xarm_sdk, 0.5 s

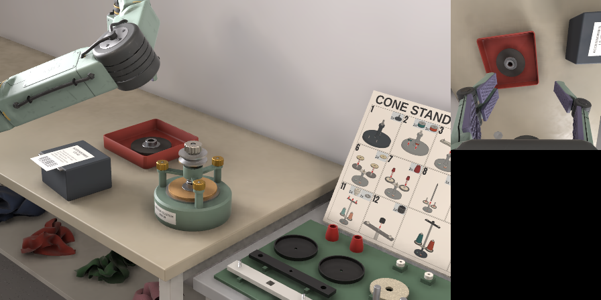R 625 -16 996, 1 0 -100, -98 18 -1, 88. Base. Camera -433 -1293 1571, 67 62 -42, 69 -73 2
arm.set_servo_cartesian([625.0, -15.5, 996.2, -179.4, -0.1, -100.5])
arm.set_gripper_position(626)
base.move(0.0, 0.0, 0.0)

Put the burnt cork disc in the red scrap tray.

arm.set_servo_cartesian([606.0, -15.1, 1009.5, -179.9, 0.1, -100.7])
arm.set_gripper_position(846)
base.move(-0.1, 0.0, 0.0)
